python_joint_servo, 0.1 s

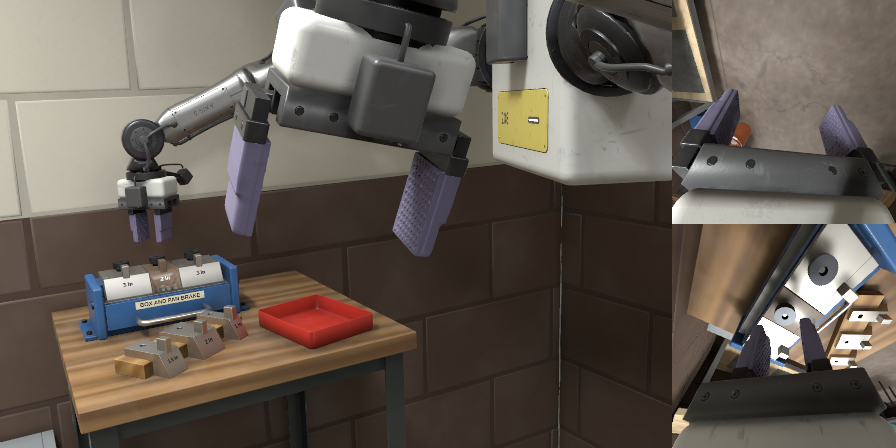R joints 95 34 -123 59 -69 67 127, 661 -352 155, 0 0 -100, -95 30 0, 36. L joints -35 72 54 132 91 -94 135, 328 452 310, 28 -16 -95, -93 -30 -23, 94. Torso joints 593. Base. Camera 327 812 371, 0 -98 -18, -100 1 -5
right.servo_j([1.666, 0.598, -2.154, 1.029, -1.208, 1.172, 2.209])
right.gripper.move(0.036)
left.servo_j([-0.609, 1.256, 0.948, 2.304, 1.586, -1.643, 2.363])
left.gripper.move(0.094)
torso.move(0.593)
base.move(0.000, 0.000, 0.000)

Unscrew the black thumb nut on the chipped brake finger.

right.servo_j([1.641, 0.596, -2.166, 1.020, -1.205, 1.141, 2.337])
